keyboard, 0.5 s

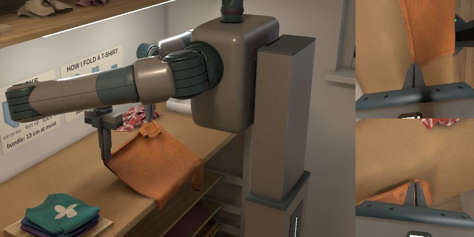R -112 740 1843, 0 100 1, 85 0 53, 4. L -251 775 1580, 0 100 0, 86 0 -50, 3. Base. Camera 892, 0 37 93, 100 1 0

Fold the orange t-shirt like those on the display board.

R> a44 f23 w25 i1 j2 z2 L> a35 f20 w20 z2
